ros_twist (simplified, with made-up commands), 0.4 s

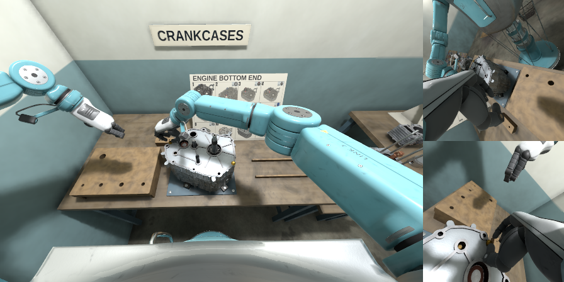R 485 163 187, 0 0 -100, 23 97 0, 7, tips 18 31 107, 18 63 108, 6 44 74. L 454 331 272, 26 6 -96, 32 94 14, 8, tips 17 -31 107, 18 -64 108, 6 -44 74. Base. Camera 124 -2 653, 61 -1 -79, -2 -100 0

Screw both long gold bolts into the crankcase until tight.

right_twist: {linear: {x: -0.001, y: 0.003, z: -0.010}, angular: {x: 0.00, y: 0.00, z: 0.50}}
right_gripper: {position: 0.007}
right_thumb: {thumb_x: 0.000, thumb_y: 0.000, thumb_z: 0.000}
right_index: {index_x: 0.000, index_y: 0.000, index_z: 0.000}
right_middle: {middle_x: 0.000, middle_y: 0.000, middle_z: 0.000}
left_twist: {linear: {x: 0.000, y: 0.000, z: 0.000}, angular: {x: 0.00, y: 0.00, z: 0.00}}
left_gripper: {position: 0.008}
left_thumb: {thumb_x: 0.000, thumb_y: 0.000, thumb_z: 0.000}
left_index: {index_x: 0.000, index_y: 0.000, index_z: 0.000}
left_middle: {middle_x: 0.000, middle_y: 0.000, middle_z: 0.000}
cmd_vel: {linear: {x: 0.000, y: 0.000}, angular: {z: 0.000}}
